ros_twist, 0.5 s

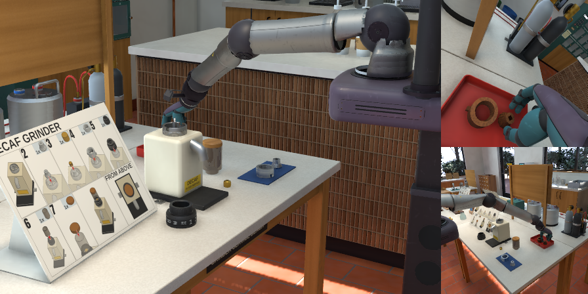R 745 -269 40, 0 0 -100, 90 -43 0, 32, tips 15 23 124, 24 71 125, 6 71 125, -10 40 65, -21 39 57. Base. Camera -216 1616 675, 37 -88 -30, -92 -39 1

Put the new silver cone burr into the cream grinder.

twist: {linear: {x: -0.217, y: 0.022, z: 0.041}, angular: {x: 0.01, y: 0.01, z: 0.16}}
gripper: {position: 0.034}
thumb: {thumb_x: 0.000, thumb_y: 0.000, thumb_z: 0.000}
index: {index_x: 0.000, index_y: 0.000, index_z: 0.000}
middle: {middle_x: 0.000, middle_y: 0.000, middle_z: 0.000}
ring: {ring_x: 0.000, ring_y: 0.000, ring_z: 0.000}
little: {little_x: -0.001, little_y: 0.000, little_z: 0.005}
cmd_vel: {linear: {x: 0.000, y: 0.000}, angular: {z: 0.000}}
